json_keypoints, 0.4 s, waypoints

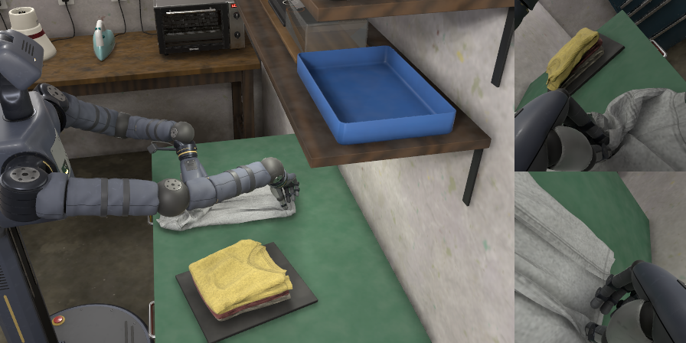R 741 -14 825, 26 -8 -96, 27 96 -1, 17, tips 15 31 124, 21 62 125, 4 63 125, -12 61 122, -28 63 110. L 458 33 842, 2 -21 -98, -10 97 -21, 0, tips 12 -39 125, 17 -51 126, 3 -50 126, -12 -47 122, -28 -48 109. Base. Camera 387 -1309 1856, 17 81 -56, 98 -22 -2
{"right": {"points": [709.7, -4.7, 940.5, 736.5, -31.9, 825.3, 746.3, 3.6, 825.1], "thumb": [14.8, 30.8, 124.4], "index": [21.1, 62.1, 125.3], "middle": [4.3, 63.1, 125.2], "ring": [-12.3, 60.6, 121.9], "little": [-27.8, 63.0, 109.6]}, "left": {"points": [456.0, 58.0, 959.3, 457.2, 42.7, 839.9, 459.2, 23.2, 844.0], "thumb": [12.0, -39.2, 125.4], "index": [17.1, -51.0, 125.5], "middle": [3.0, -50.2, 126.0], "ring": [-12.1, -46.7, 121.8], "little": [-27.6, -48.5, 109.4]}, "base": [0.0, 0.0, 0.000]}

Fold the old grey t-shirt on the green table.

{"right": {"points": [706.1, 6.9, 937.4, 734.7, -17.7, 821.6, 748.5, 20.9, 824.1], "thumb": [15.1, 28.5, 124.6], "index": [21.0, 64.9, 124.9], "middle": [4.3, 64.2, 125.3], "ring": [-12.6, 64.6, 121.1], "little": [-27.8, 67.2, 109.6]}, "left": {"points": [453.5, 65.2, 959.9, 454.7, 52.5, 840.2, 456.8, 33.0, 844.0], "thumb": [17.5, -64.7, 115.2], "index": [19.2, -36.4, 120.0], "middle": [4.3, -42.8, 122.8], "ring": [-12.1, -47.4, 121.8]}, "base": [0.1, 0.0, 0.000]}
